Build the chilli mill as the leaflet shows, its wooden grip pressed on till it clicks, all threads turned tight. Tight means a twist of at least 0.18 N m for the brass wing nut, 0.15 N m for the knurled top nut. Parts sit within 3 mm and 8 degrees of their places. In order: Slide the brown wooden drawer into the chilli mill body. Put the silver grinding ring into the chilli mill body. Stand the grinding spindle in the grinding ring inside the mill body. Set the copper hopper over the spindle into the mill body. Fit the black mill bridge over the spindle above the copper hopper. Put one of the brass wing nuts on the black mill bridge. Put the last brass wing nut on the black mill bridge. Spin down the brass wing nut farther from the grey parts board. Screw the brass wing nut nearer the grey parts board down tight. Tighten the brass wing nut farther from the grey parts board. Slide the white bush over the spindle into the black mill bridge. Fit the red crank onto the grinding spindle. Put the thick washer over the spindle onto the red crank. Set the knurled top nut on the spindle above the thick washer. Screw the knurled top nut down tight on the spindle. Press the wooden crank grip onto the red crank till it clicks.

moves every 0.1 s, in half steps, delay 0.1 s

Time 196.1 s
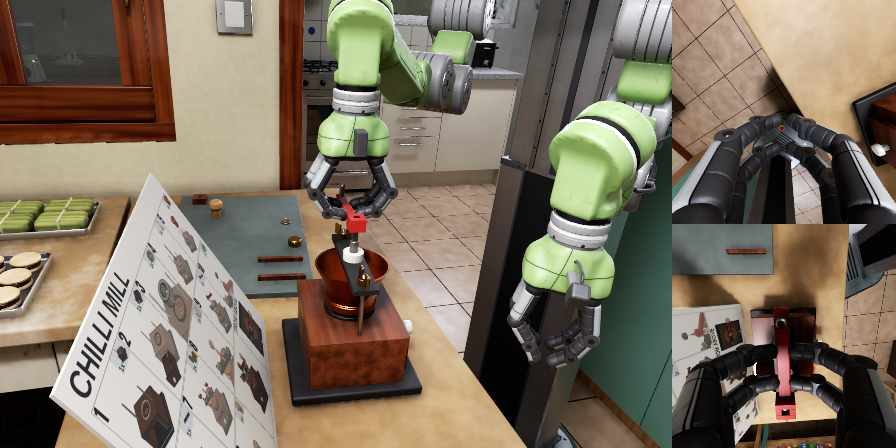C524 R506568406500600500599500516009t518487630i518512630m482513630r482487630e539528472 L567592368500600500406500533004t518510647i518490647m482490647r482510647e609555428

R500508504e500506500
R500508504e500506500
R501508503t500508495i500486492m500488494
R503508504
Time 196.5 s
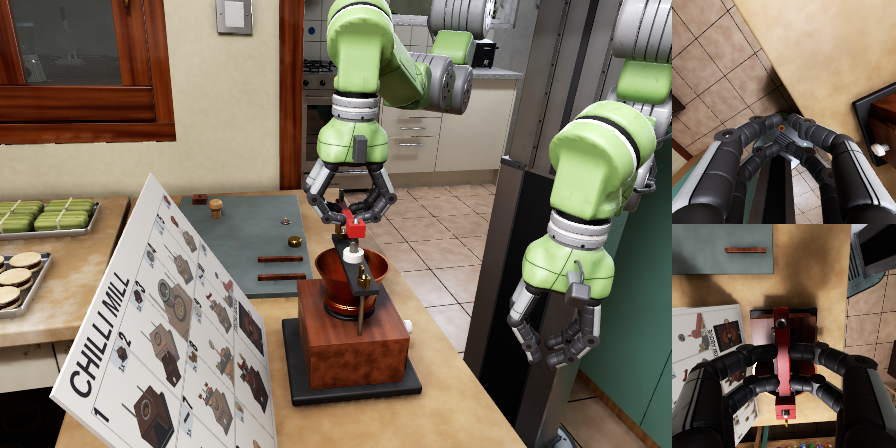C524 R506570406500600500599500516009t518487630i518512630m482513630r482487630e539529472 L566592368500600500406500534004t518510647i518490647m482490647r482510647e609555428

R501506503
R501506503
R500506504
R500504504
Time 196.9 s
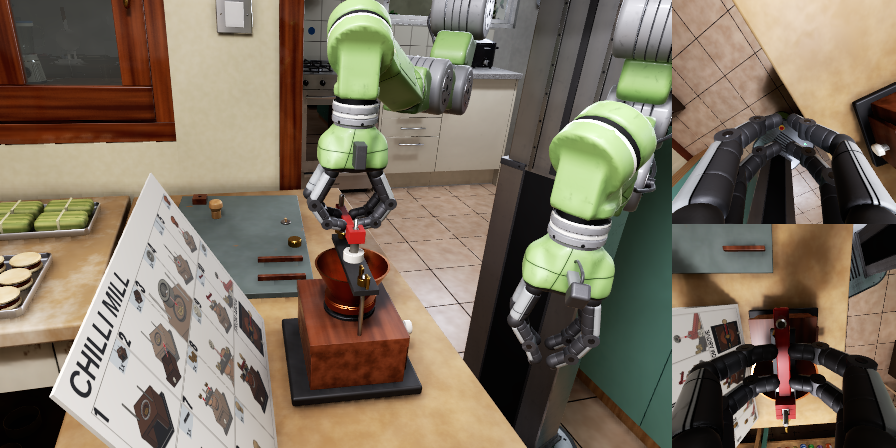C524 R506572406500600500599500516009t518487630i518512630m482513630r482487630e539531473 L567592368500600500406500534004t518510647i518490647m482490647r482510647e609555428

hold
hold
R503502504t500504498i500493497m500494498r500507497
Rt500499500i500499500m500499500r500501500
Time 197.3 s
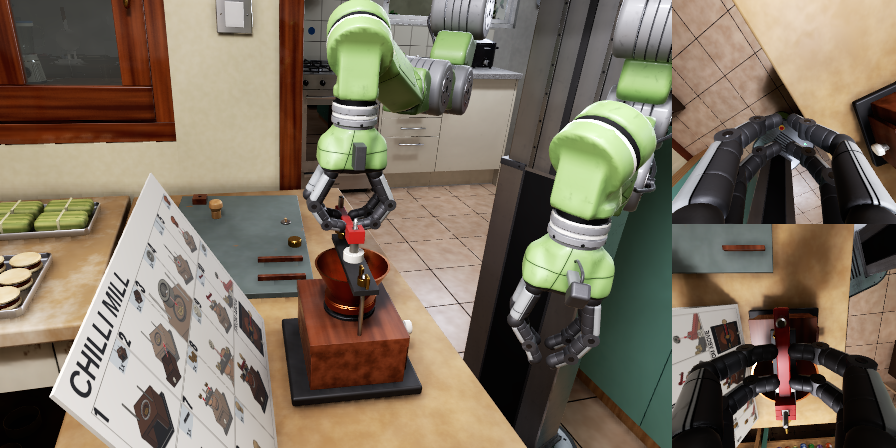C524 R505572406500600500599500516009t518487630i518512630m482513630r482487630e539531473 L567592368500600500406500534004t518510647i518490647m482490647r482510647e609555428

Ri500501500m500501500r500499500
R501500503t500499500i500502500m500502500r500498500
Rt500498500i500502500m500502500r500498500
Rt500497500i500503500m500503500r500498500
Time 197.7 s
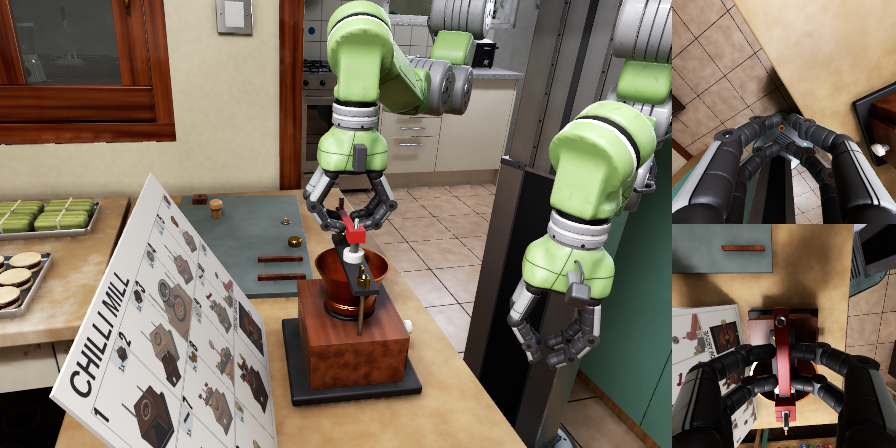C524 R506573406500600500599500516013t518485630i518514631m482515630r482486630e539531473 L567592368500600500406500534004t518510647i518490647m482490647r482510647e609555428

Rt500492500i500509499m500508500r500492500
Rt500492501i500509500m500509500r500491500
Ri500507500
hold
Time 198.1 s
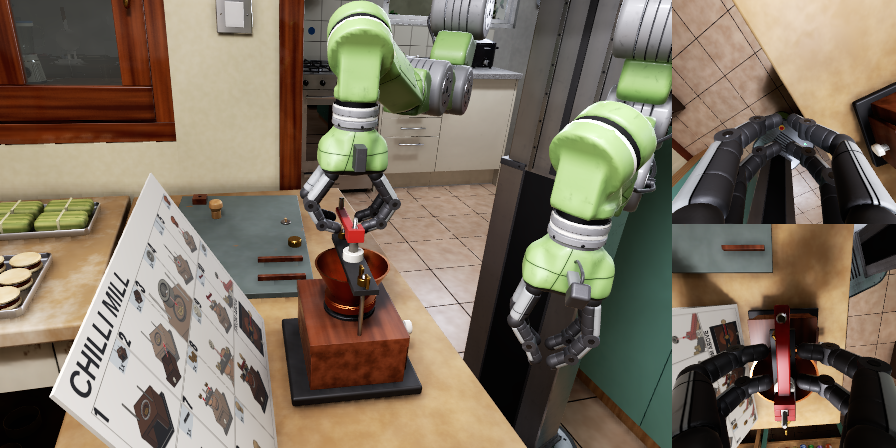C524 R506573406500600500599500516029t518477631i518522630m482522630r482478630e539531473 L567592368500600500406500533004t518510647i518490647m482490647r482510647e609555428

hold
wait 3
R499488506
R498468513
R490458538
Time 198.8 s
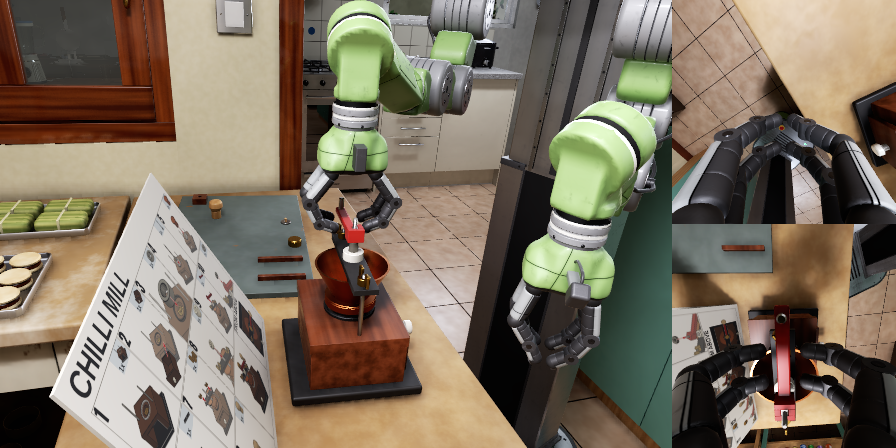C524 R506572406500600500599500516032t518476631i518524631m482524630r482476630e539531473 L566592368500600500406500534004t518510647i518490647m482490647r482510647e609555428

R477462578
R465486610
R460512625e506512588
R463538624
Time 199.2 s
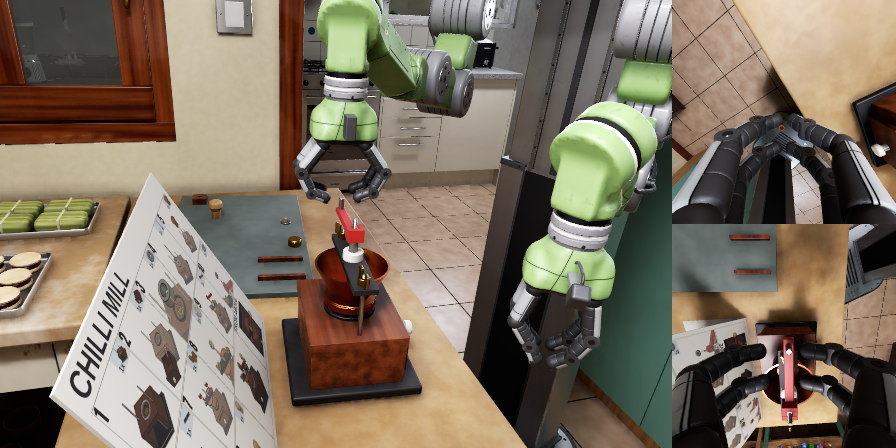C524 R500566422499600499599501516032t518476631i518524631m482524630r482476630e540529487 L567592368500600501406500534004t518510647i518490647m482490647r482510647e609555428

R463556620e509548576
R464566618
R464568618
R465564616
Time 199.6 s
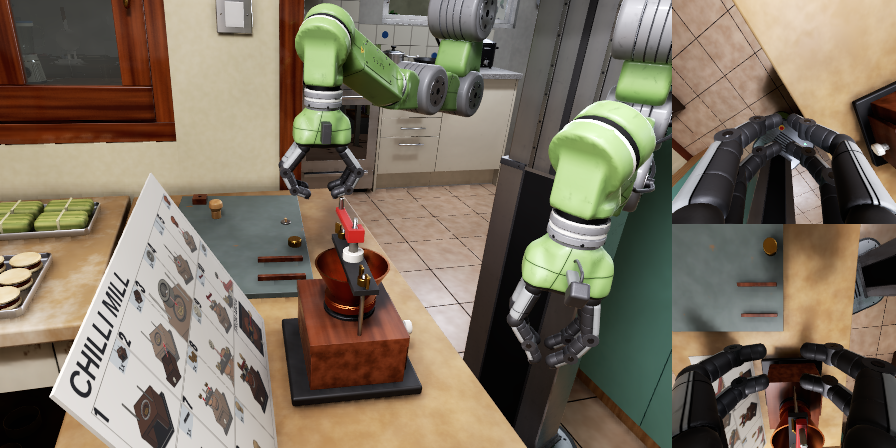C524 R494576444500600499599500516032t518476631i518524631m482524630r482476630e542537500 L566592368500600500406500533004t518510647i518490647m482490647r482510647e609555427

R464568618
R464568618
R465568616
R465566616
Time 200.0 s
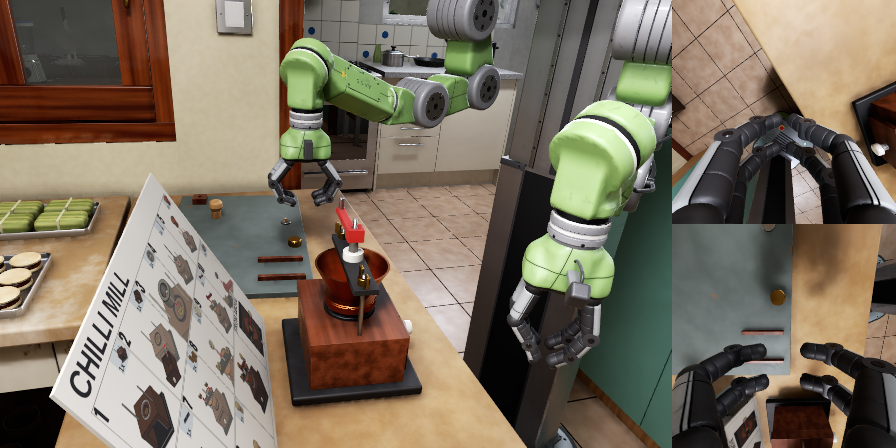C524 R486589468500600500599500516032t518476631i518524631m482524630r482476630e546546512 L566592368500600500406500533004t518510647i518490647m482490647r482510647e609555427

R465566615
R467564611
R468562605
R473556585
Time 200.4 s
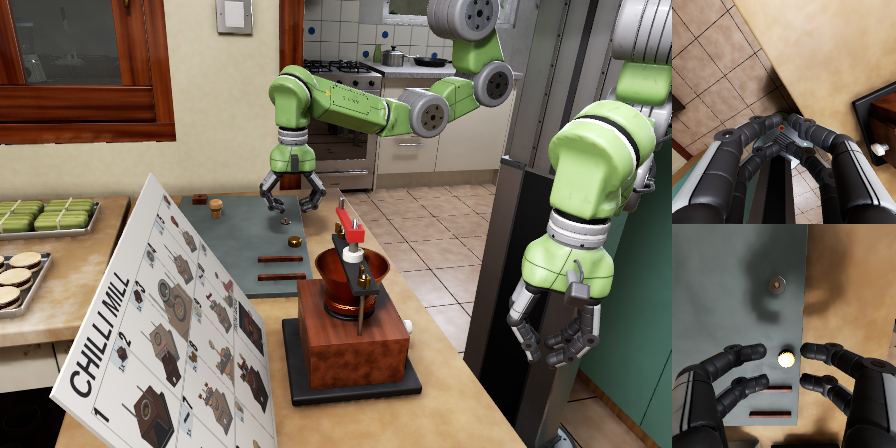C524 R479603491500600500599500516032t518476631i518524631m482524630r482476630e549553520 L566592368500600500406500533004t518510647i518490647m482490647r482510647e609555427

R484546555500500500500
R494532526
R498514508502500501500
hold
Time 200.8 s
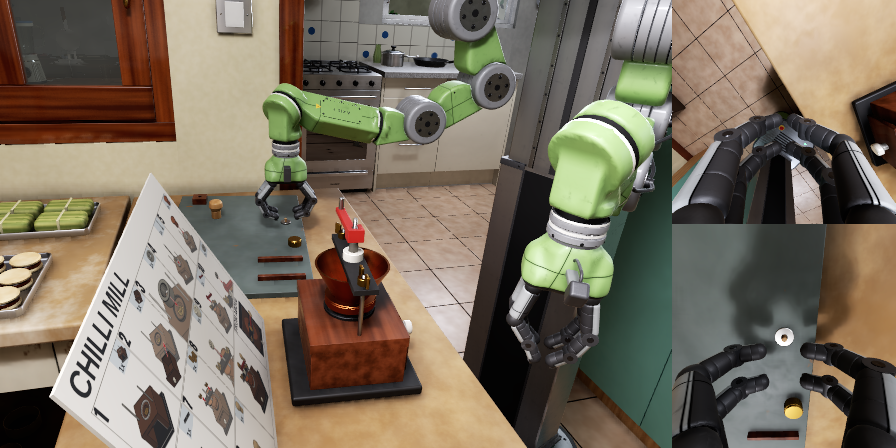C524 R475613504501600499599499516032t518476631i518524631m482524630r482476630e549557523 L566592369500600500406500533004t518510647i518490647m482490647r482510647e609555427

R503498499
hold
hold
hold
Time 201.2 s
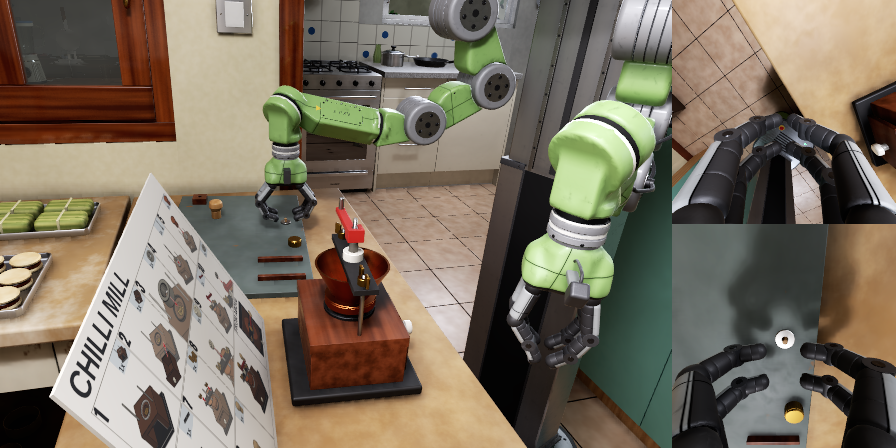C524 R475613504500600500599500516032t518476631i518524631m482524630r482476630e549557523 L566592368500600500406500534004t518510647i518490647m482490647r482510647e609555427

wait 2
R504512502
R505524503
R503528504
R501522503
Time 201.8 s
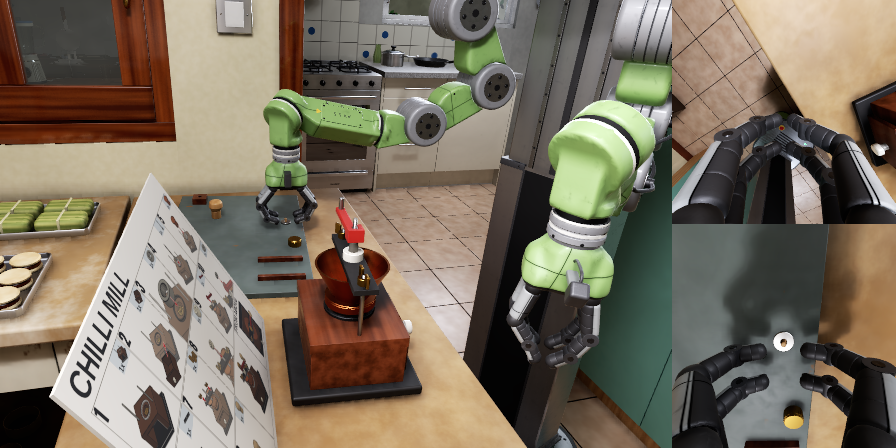C524 R475617504500600500599500516032t518476631i518524631m482524630r482476630e550559523 L566592368500600500406500534004t518510647i518490647m482490647r482510647e609555427

hold
R502504501
hold
hold
R504500502t500505500i500497500m500498500r500502500
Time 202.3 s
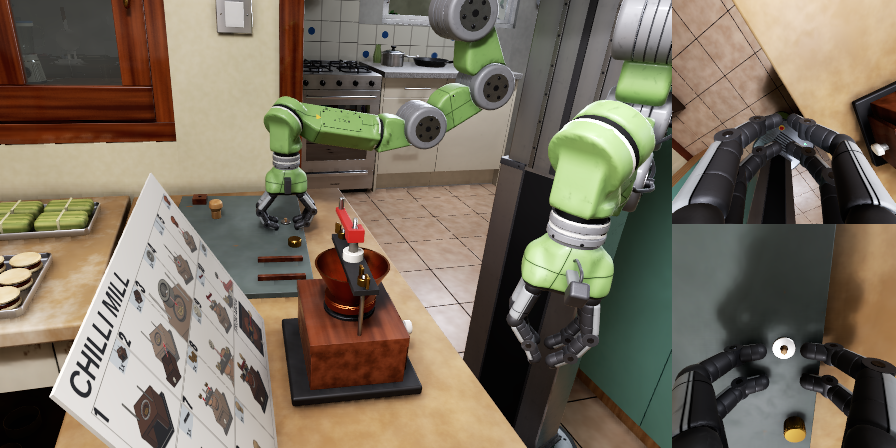C524 R475619504500600500599500516032t518476631i518524630m482524630r482476630e550560523 L566592368500600500406500534004t518510647i518490647m482490647r482510647e609555427

R504502502500498500500t500507500i500495500m500495500r500504500
Rr500504500
R504500502498500499500i500495500m500495500r500504500
Ri500495500m500496500r500504500
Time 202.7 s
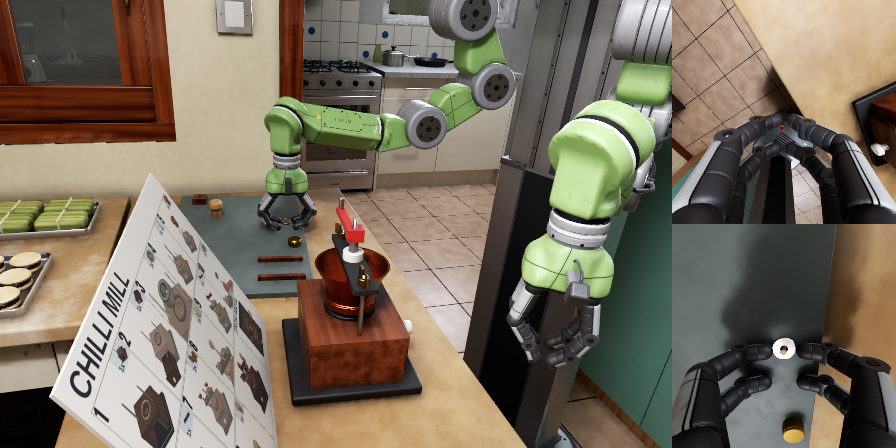C524 R475619504500600500599500517021t518482631i518519630m482520630r482480630e550560523 L566592368500600500406500534004t518510647i518490647m482490647r482510647e609555427

R501500503500500500500t500496500i500495500m500496500r500504500
Ri500501500m500496500r500504500
R502502501500502500500i500501500m500496500r500504500
R502500501500500500500m500496500r500504500
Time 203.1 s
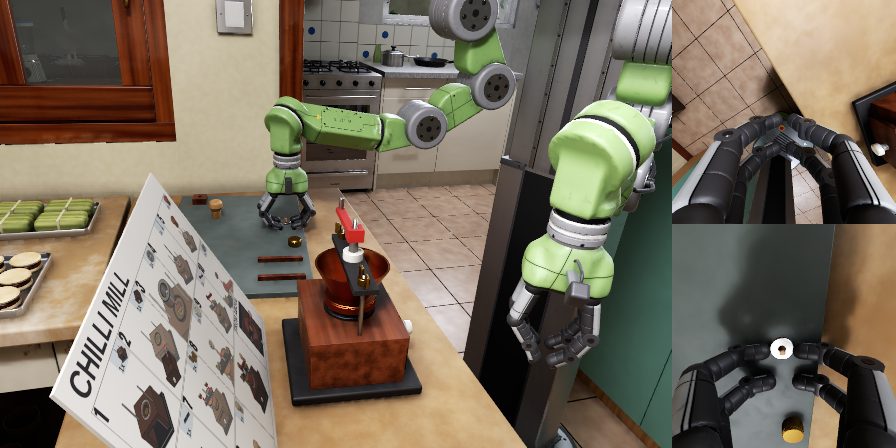C524 R475619504500600500599500516022t518479630i518517630m482515630r482485630e550560523 L566592368500600500406500534004t518510647i518490647m482490647r482510647e609555427

Rm500496500r500504500
Rm500496500r500504500
R500500500500502500500m500496500r500504500
Rm500496500r500504500e500518500
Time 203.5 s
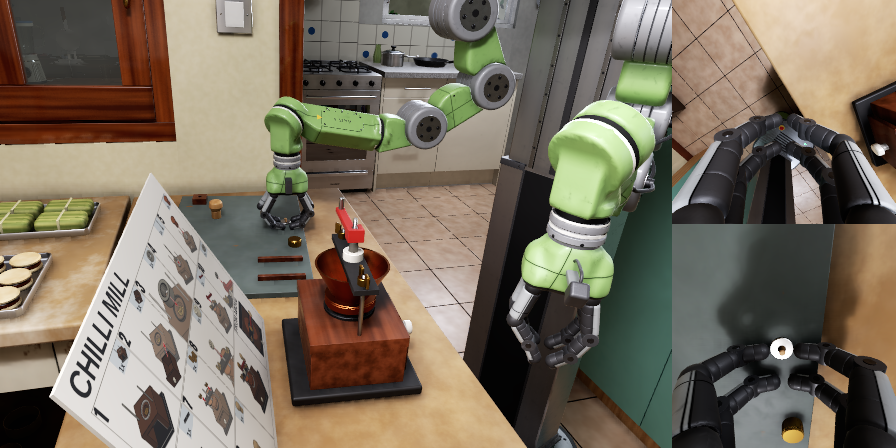C524 R475619504500600500599500516023t518479630i518518630m482510630r482489630e550560523 L566592368500600500406500534004t518510647i518490647m482490647r482510647e609555427

R502500501m500496500r500504500
Rm500496500r500504500
Rm500496500r500504500
Rt500505500i500497499m500498499r500502499
Rt500508498i500494497m500496497r500504497
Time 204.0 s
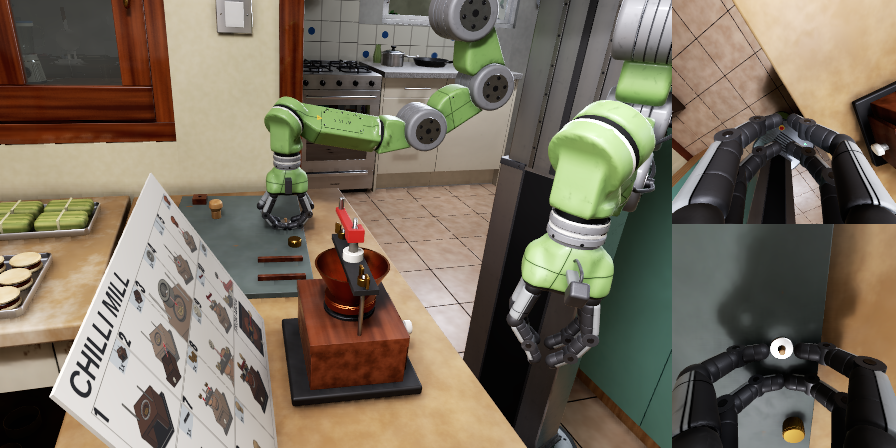C524 R475619504500600500599500516023t518479630i518518630m482506631r482493630e550561523 L566592368500600500406500534004t518510647i518490647m482490647r482510647e609555427

Ri500494498m500495497r500505497
Rt500505499
hold
Ri500494498
hold
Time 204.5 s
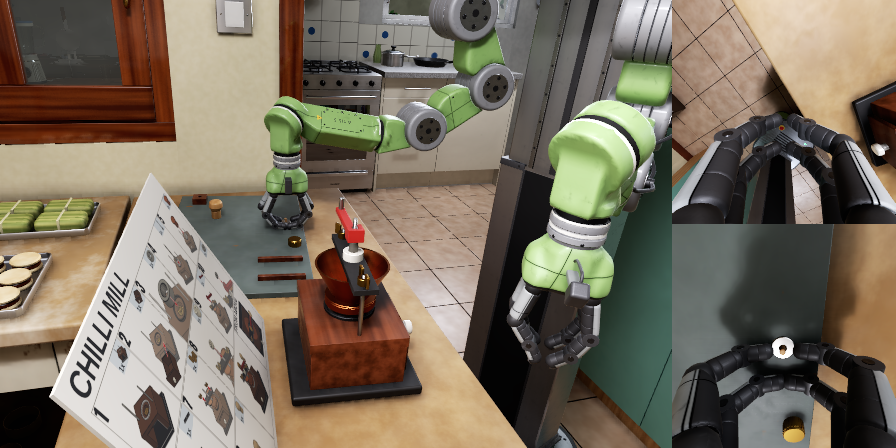C524 R475619504500600500599500516018t518483631i518517630m482506630r482494630e550561523 L566592368500600500406500533004t518510647i518490647m482490647r482510647e609555427

hold
R501496503
R501490503
R501482503
R503472499t500505498i500494498m500494498r500506498
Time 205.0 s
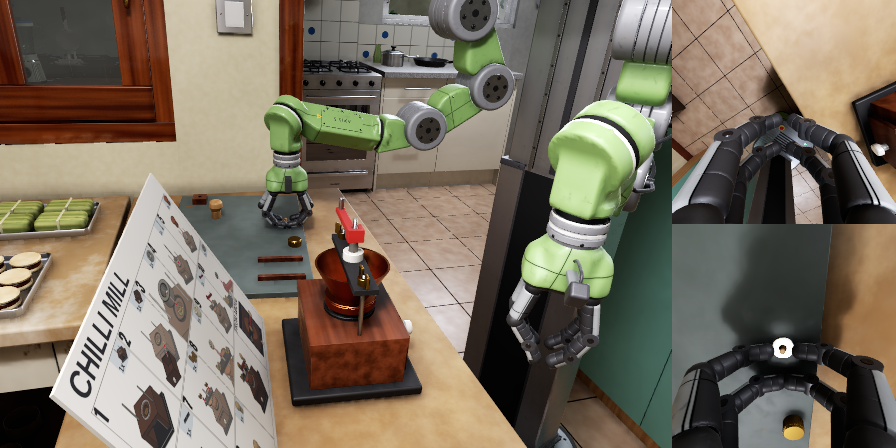C524 R475617504500600500599500516016t518483631i518516630m482506630r482494630e550560523 L566592368500600500406500534004t518510647i518490647m482490647r482510647e609555427

R504464493e498496499 Le500498500
R507456481
R515448452
R525442423
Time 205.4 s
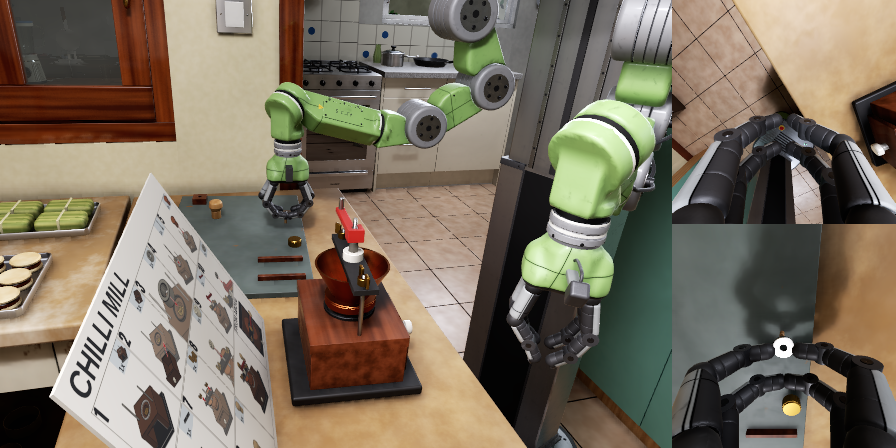C524 R477609500500600500599500516016t518484631i518516631m482505631r482494631e550558522 L566592369500600500406500533004t518510647i518490647m482490647r482510647e609555427

R530440403
R532436395498500499500
R533434393
R533432393
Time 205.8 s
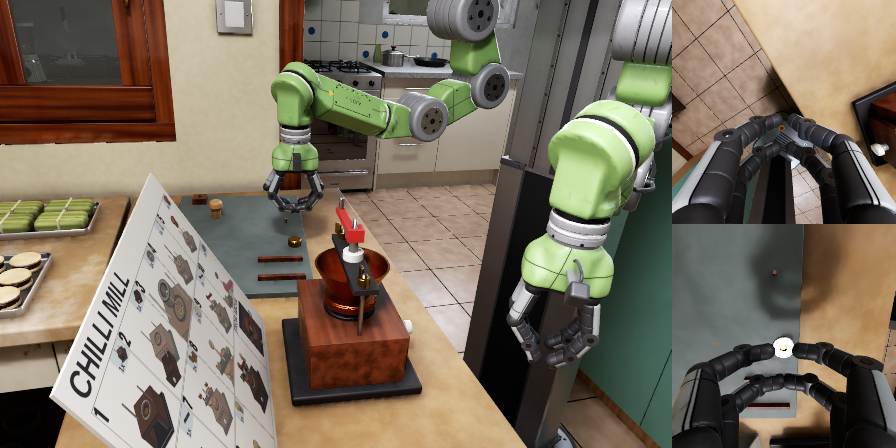C524 R482598481500600500599500516016t518484631i518516631m482505631r482494631e548554518 L566592368500600500406500534004t518510647i518490647m482490647r482510647e609555427

R533434393
R533434393
R533434393
R533432393
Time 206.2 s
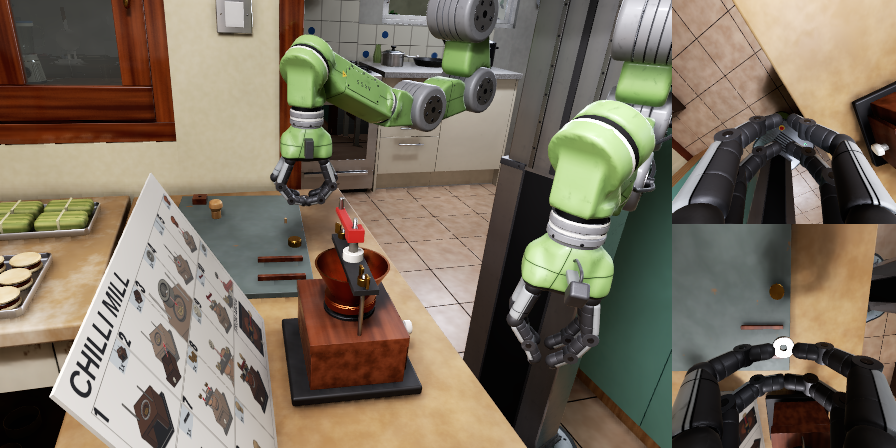C524 R489582456500600500599500516016t518484631i518516631m482505631r482494631e543544506 L566592368500600500406500534004t518510647i518490647m482490647r482510647e609555428

R534434396
R535434394
R533434393
R533438393e487436427
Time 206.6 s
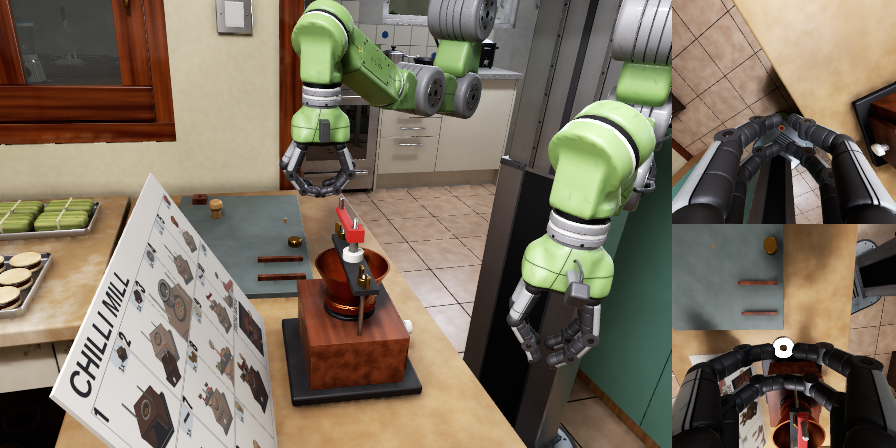C524 R496569434500600501599500516016t518484631i518516631m482505631r482494631e539533491 L566592368500600500406500534004t518510647i518490647m482490647r482510647e609555428

R535452390497500501500
R535466384
R537478380
R535480379
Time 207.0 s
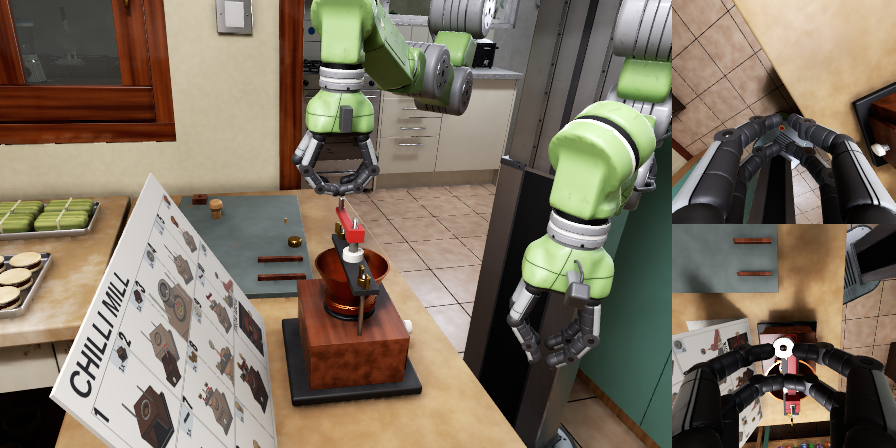C524 R502562413500600501599500516016t518484631i518516631m482505631r482494631e538525479 L566592368500600500406500534004t518510647i518490647m482490647r482510647e609555428

R534484387
R529488401
R522498428
R512510457
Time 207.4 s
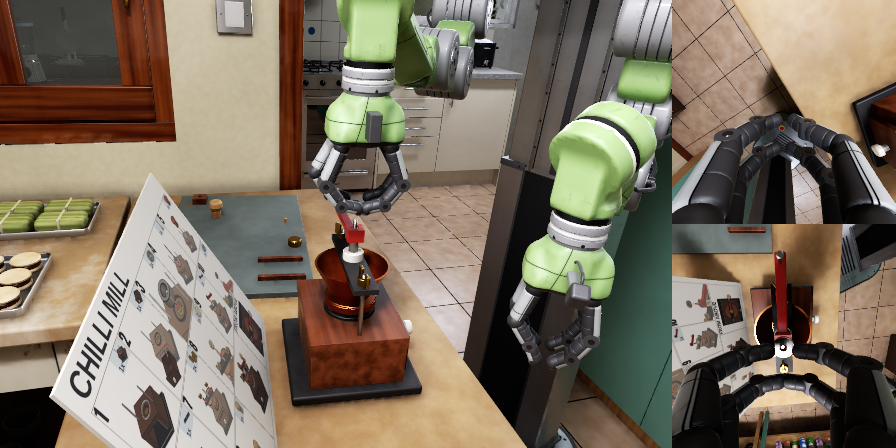C524 R509559388500600501599500516016t518484631i518516631m482505631r482494631e537517457 L567592368500600500406500534004t518510647i518490647m482490647r482510647e609555428

R504512484
R501506498
hold
hold
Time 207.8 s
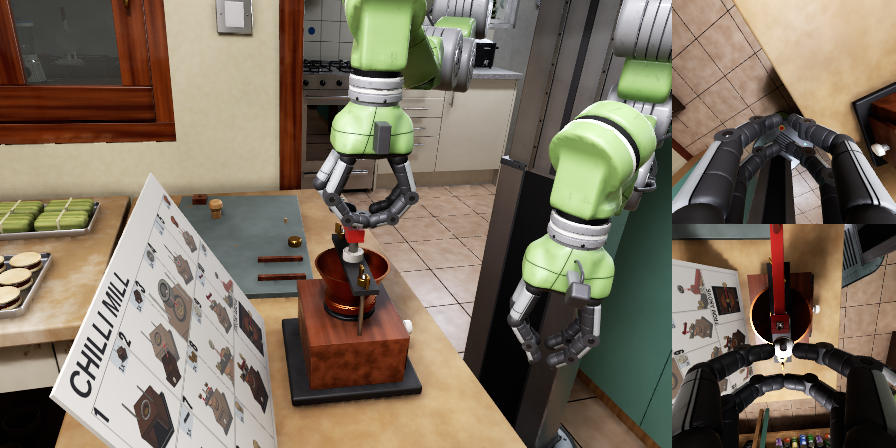C524 R510561386500600500599500516016t518484631i518516631m482505631r482494631e538518456 L566592368500600500406500534004t518510647i518490647m482490647r482510647e609555428

hold
hold
R499498506
hold
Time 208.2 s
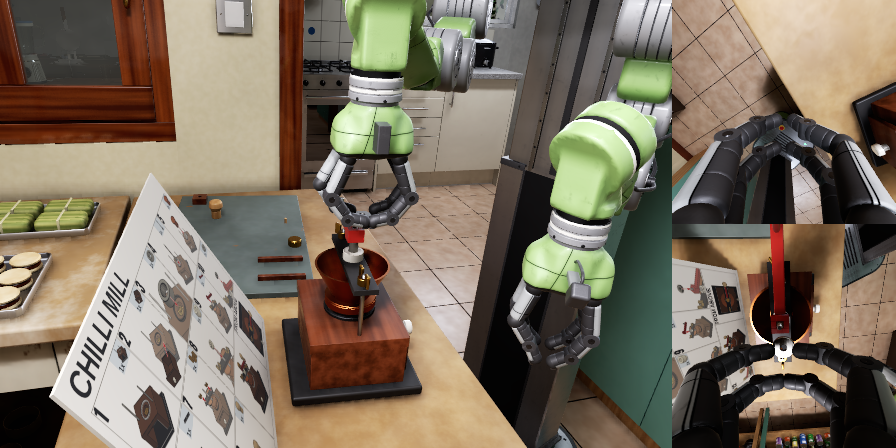C524 R510561386500600500599500516016t518484631i518516631m482505631r482494631e538518456 L567592368500600500406500533004t518510647i518490647m482490647r482510647e609555428

hold
hold
hold
R502500505
R500500509
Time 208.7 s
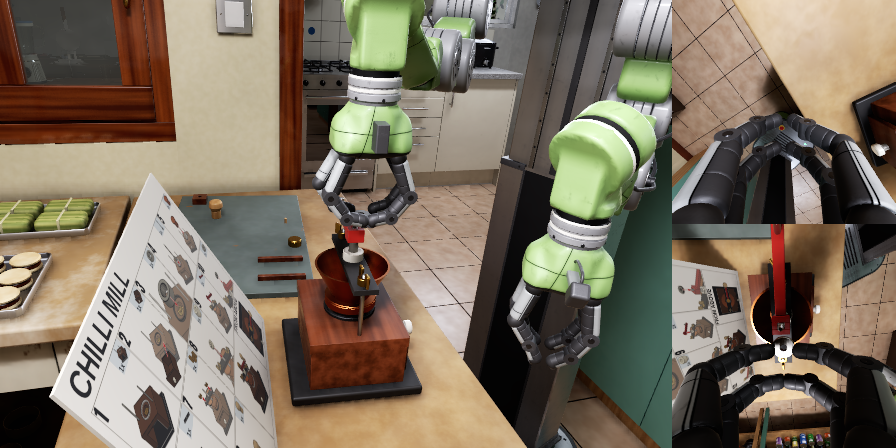C524 R510561386500600500599500516016t518484631i518516631m482505631r482494631e538518456 L566592368500600500406500534004t518510647i518490647m482490647r482510647e609555428

R498502513
R496502513
R496502512
R498504513
